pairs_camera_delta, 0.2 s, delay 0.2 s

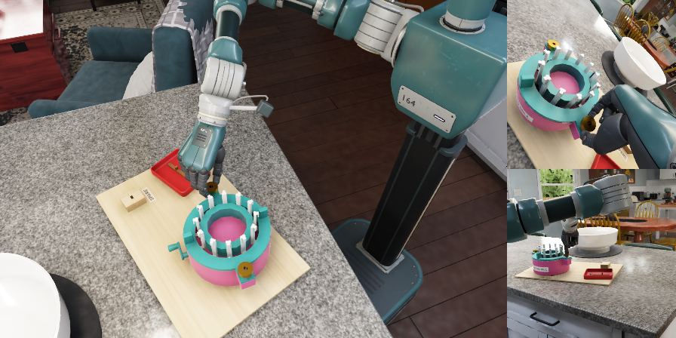R -89 36 787, 3 71 71, -46 64 -62, 12, tips 15 28 124, 15 66 125, 7 44 74, -10 40 65, -21 39 59. Base. Camera 721, -1 -66 -75

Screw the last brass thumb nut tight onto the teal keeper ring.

position x=+0 y=-1 z=+0 rotation rx=+1.5 ry=+26.7 rz=+27.0 grip=-12 thumb thumb_x=+1 thumb_y=+12 thumb_z=-3 index index_x=+2 index_y=-14 index_z=-4 middle middle_x=+0 middle_y=+0 middle_z=-5 ring ring_x=+0 ring_y=+0 ring_z=-4 little little_x=+1 little_y=+0 little_z=-3
